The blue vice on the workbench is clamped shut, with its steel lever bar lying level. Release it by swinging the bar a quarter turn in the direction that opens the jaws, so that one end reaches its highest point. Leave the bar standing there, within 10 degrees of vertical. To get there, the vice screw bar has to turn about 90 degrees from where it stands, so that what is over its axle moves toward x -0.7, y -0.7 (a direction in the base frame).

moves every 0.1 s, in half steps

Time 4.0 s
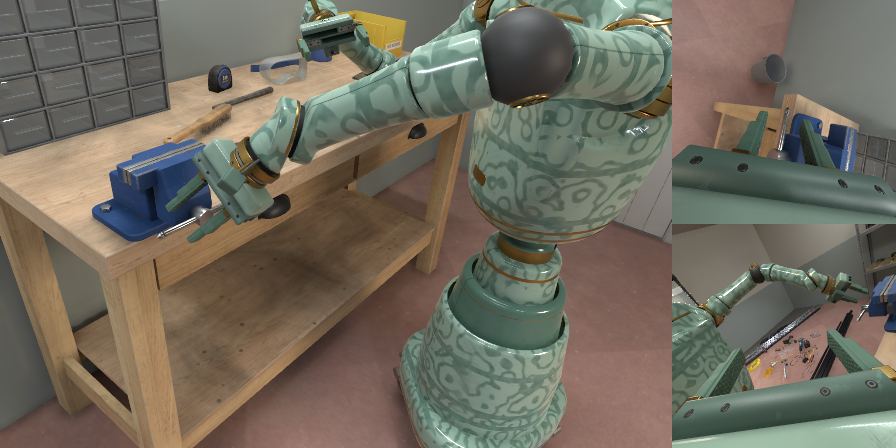C533 R503565508520507402405526482110e550596587 L447603405427568499439436547044e545532378

Re503444561
Re500442554
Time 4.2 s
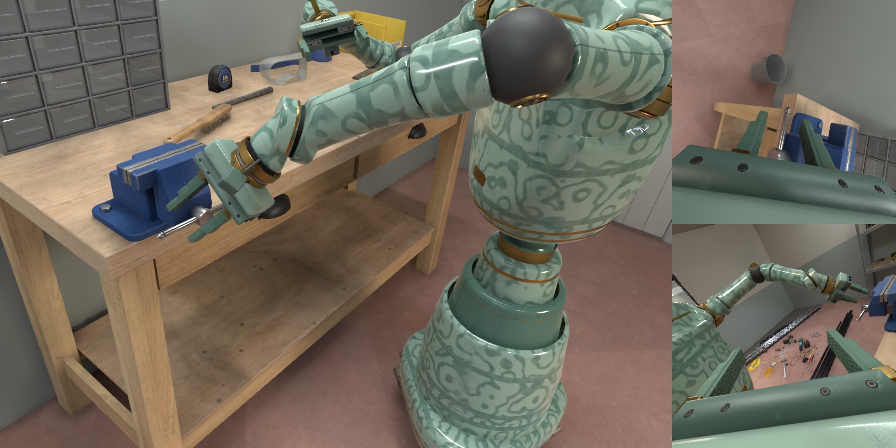C533 R503565509520507402405526482110e550590593 L447603406427568499439436548044e545532378

R500498500e500438548
Re499438543
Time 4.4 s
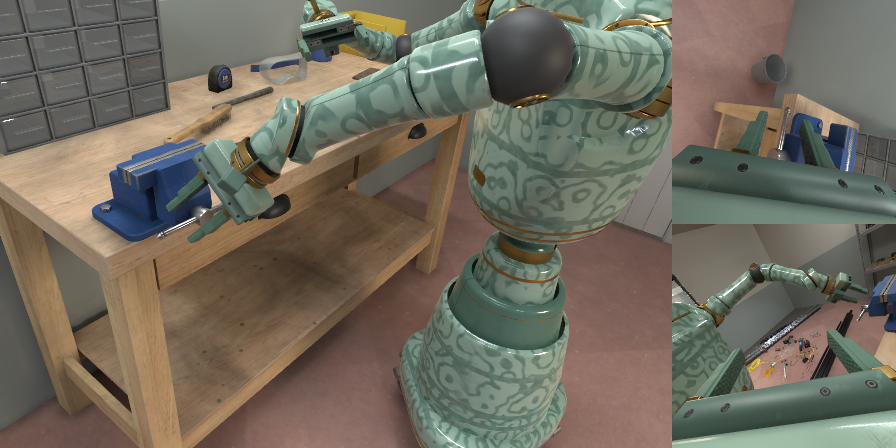C533 R503565508520507402405526482110e550584599 L447603405427568499439436547044e545532378

Re499450530
hold
